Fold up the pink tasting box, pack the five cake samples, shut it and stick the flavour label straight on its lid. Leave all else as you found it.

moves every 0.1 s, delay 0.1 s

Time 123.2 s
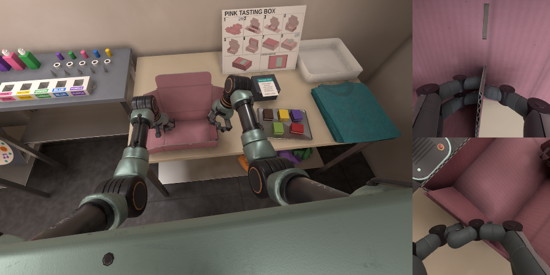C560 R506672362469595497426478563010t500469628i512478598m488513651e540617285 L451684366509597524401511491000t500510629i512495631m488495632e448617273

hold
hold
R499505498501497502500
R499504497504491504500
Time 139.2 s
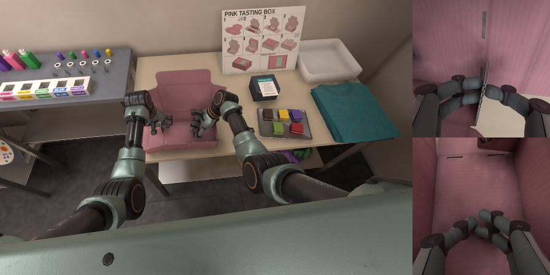C560 R485682361446584497493499600000t500485647i512504647m488498641e536614289 L449675365513596523401515493003t500513629i512493630m488492632e446618273

Rm500509505 L490476493496491494500t500519501i500479500m500478499
Rt500508499m500509505 L488482492493484493500
Rt500508499m500509505 L487489490490475492500t500509501i500487500
Rt500513494i500492496m500501502 L487495489488468492500i500494500
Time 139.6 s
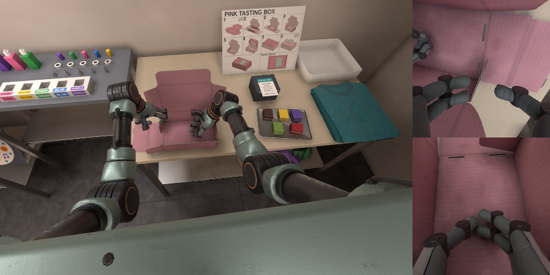C560 R485682361446584497493499600000t500487647i512504647m488501642e536615289 L445664362519596520405523480037t500529630i512476631m488474631e442619272

Rt500523487i500484491m500493498 L487499488486465491500m500499500
Rt500530481i500479488m500487495 L486500488486464491500
R504519493t500525484 L487499487487464492500t500500499
R505519492t500523486 L490500484486463492500
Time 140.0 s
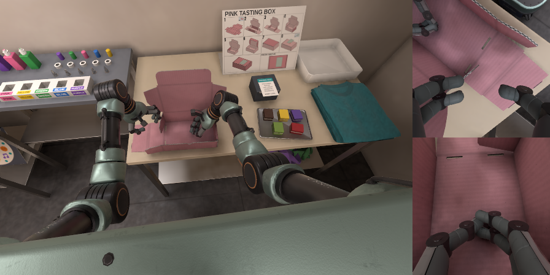C560 R485683361446584497493499600000t500495643i512499644m488498639e537614288 L440663355523597513429525434045t500532630i512470631m488469631e436619270

R505520492 L495503481486464493500
L499507478485464494500
L503511476484464494500
L505512476485465495500
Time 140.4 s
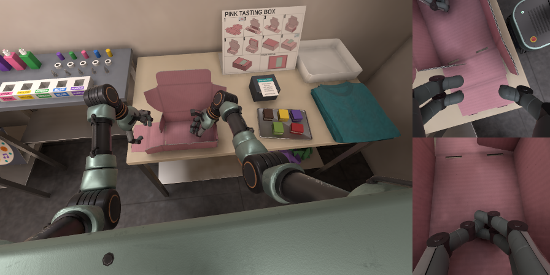C560 R485683362446584498493499600000t500496643i512498644m488497638e537614289 L437664347527596507475514404045t500532629i512470631m488470631e432621267

L504508485490478497500
L502503495
hold
hold
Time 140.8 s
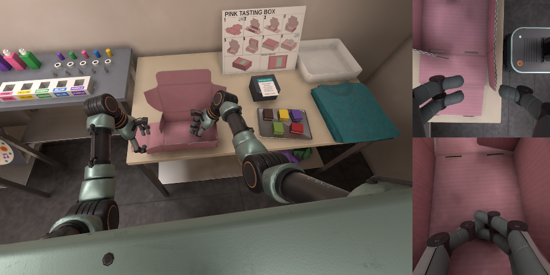C560 R485683362446584498493498600000t500496643i512498644m488497638e537614289 L438667340531595503508500400045t500532629i512470631m488470631e431624262

hold
hold
L501500502
L501500503
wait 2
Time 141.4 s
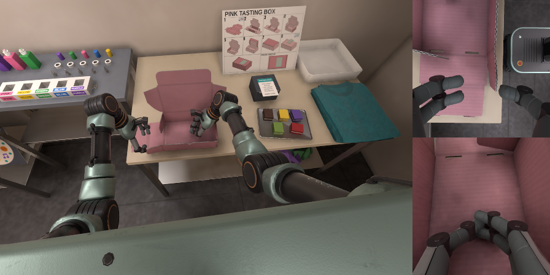C560 R485683362446584498493499600000t500496643i512498644m488497638e537614289 L438667340531595502508500400045t500532629i512470631m488470631e431623262

hold
L502513499t500504504i500492508m500492508
L502524499500500501500t500508508i500493507
L501522508500500503500i500494506
L500512520500500504500
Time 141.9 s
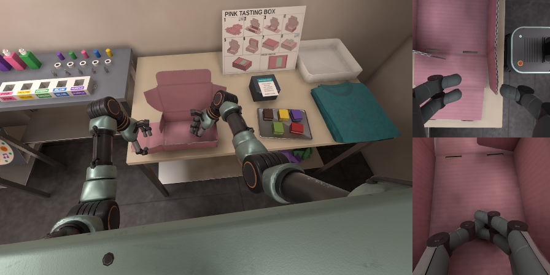C560 R485683362446584498493499600000t500496643i512498644m488497638e537614289 L439672340530595502508500400054t500535633i512464637m488464637e432624261

L502505529500500504500
L505501531499499504500
L511500529500499501500t500499498
L519500525501500497500t500497498
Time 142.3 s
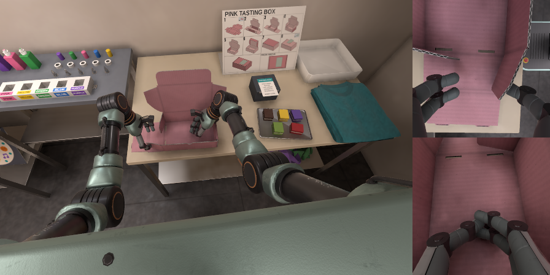C560 R485683361446584498493499600000t500496643i512498644m488497638e537614289 L439675350525597502508500400062t500541638i512462638m488462639e434619271

L525501517501500493500
L531500512501500490500
L532501507501500487500
L531501504501500486500
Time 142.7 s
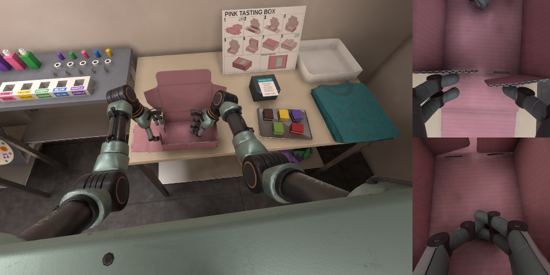C560 R485683361446584498493499600000t500496643i512498644m488497638e537614289 L449675357534594503508500400059t500538636i512462638m488462639e437615277

L529501502501500487500t500500501
L526501500501500489500t500501501
L516501499501500493500t500501501
L507501500t500501501i500499501
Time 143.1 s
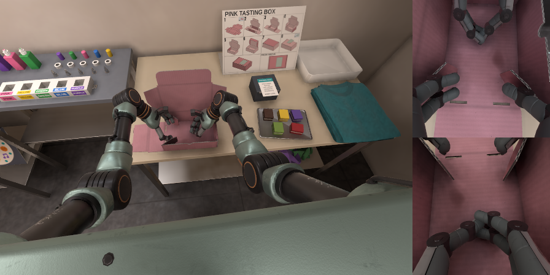C560 R485683361446584498493499600000t500496643i512498644m488497638e537614289 L461675358550586504508500400059t500538636i512462638m488462639e439615278

L502501501
hold
L497501501499500501500
L492501501499500504500t500501500
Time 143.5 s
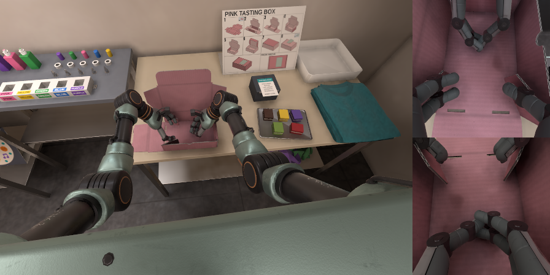C560 R485683361446584498493499600000t500496643i512498644m488497638e536614289 L463675358553585505508501400060t500538637i512462639m488462639e439615277

L480500501499499509500
L471498501499500512500
L465497499499500514500
L465495498500502514500i500500499
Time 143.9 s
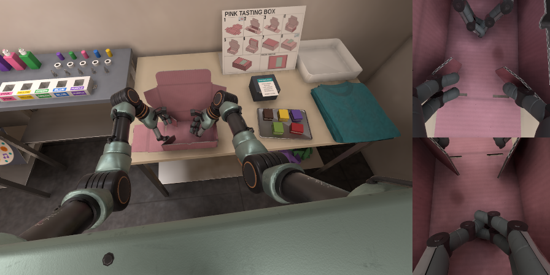C560 R485683361446584498493499600000t500496643i512498644m488497638e536614289 L455675358543590504508500400060t500539637i512462639m488462639e437615277

L467494496503509513500
L469493495506518511500
L473493495510527509500
L476493496512533508500
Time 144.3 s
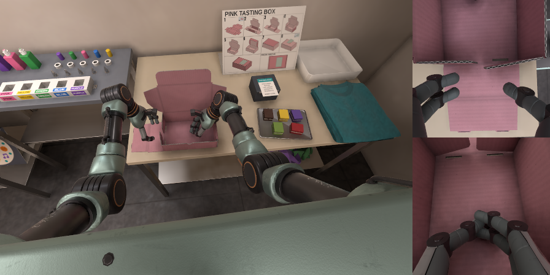C560 R485683361446584498493499600000t500496643i512498644m488497638e536614289 L441673356527596504495506400061t500539637i512462638m488462639e435617275

L478495496512536507500
L479498498511537506500
L482502500509537505500
L484505502508537505500
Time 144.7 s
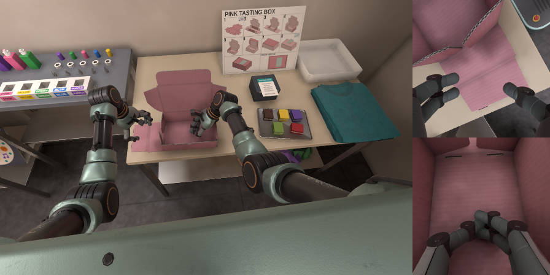C560 R485683361446584498493499600000t500496643i512498644m488497638e536614289 L431670354520597509447519418061t500539637i512462638m488462639e430619271

L484506503508538506500
L484507503507539506500
L484508503507538506500
L486508503506535505500
